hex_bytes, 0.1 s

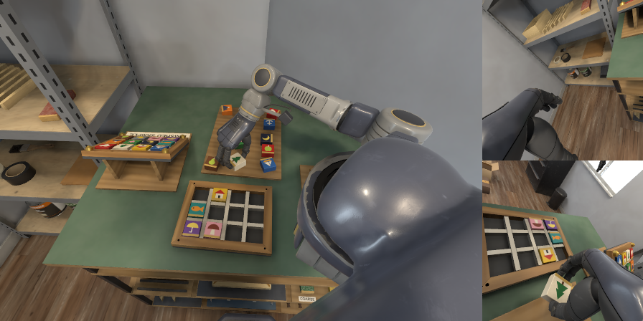R -16 501 438, 0 100 0, -80 0 -60, 37, tips 15 19 124, 23 71 126, 6 71 125, -10 42 56, -22 41 51. L -482 386 -59, 0 100 0, 68 0 -73, 96, tips 15 12 123, 21 -106 124, 4 -106 125, -13 -107 122, -28 -104 102. Base. Head -43 49. Camera 590, 0 76 66, 100 0 0

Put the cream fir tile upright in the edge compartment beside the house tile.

8988977F67F77FD5FFC2F800800800800800800800800800800800800800800800800800800800800800000800800800800800800800800800800800800800800800800800800800800
